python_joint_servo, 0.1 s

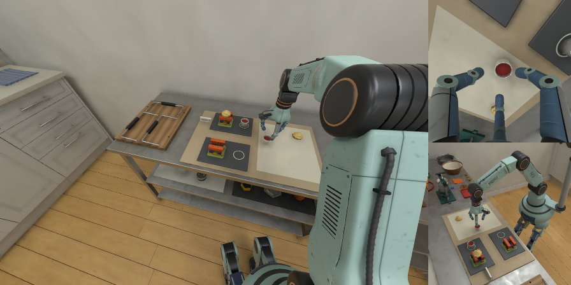R joints 16 24 81 4 65 2, 512 -148 97, -1 0 -100, 94 -34 -1, 63, tips 0 -40 147, 34 20 147, -34 20 147. Torso joints 153. Base. Camera 60 199 581, 66 -9 -75, -14 -99 0
arm.servo_j([0.285, 0.416, 1.419, 0.063, 1.129, 0.039])
arm.gripper.move(0.063)
arm.move_thumb(0.000, -0.040, 0.147)
arm.move_index(0.034, 0.020, 0.147)
arm.move_middle(-0.034, 0.020, 0.147)
torso.move(0.153)
base.move(0.000, 0.000, 0.000)

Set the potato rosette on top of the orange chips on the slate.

arm.servo_j([0.371, 0.482, 1.322, 0.080, 1.160, -0.059])
